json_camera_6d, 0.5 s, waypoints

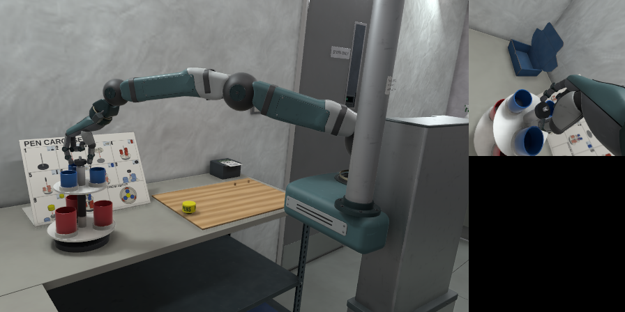R -456 12 1108, -7 97 24, -97 -12 21, 19, tips 5 24 123, 26 70 125, 6 44 70. Camera 564, 7 -97 -24
{"arm": {"position": [-0.456, 0.012, 1.108], "rotation": [-0.229, 0.218, -0.949, -0.971, -0.117, 0.208], "gripper": 0.019, "thumb": [0.005, 0.024, 0.123], "index": [0.026, 0.070, 0.125], "middle": [0.006, 0.044, 0.070]}}

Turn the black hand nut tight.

{"arm": {"position": [-0.456, 0.012, 1.109], "rotation": [-0.229, 0.218, -0.949, -0.971, -0.117, 0.208], "gripper": 0.001, "thumb": [0.001, 0.037, 0.124], "index": [0.030, 0.057, 0.124], "middle": [0.006, 0.044, 0.069]}}
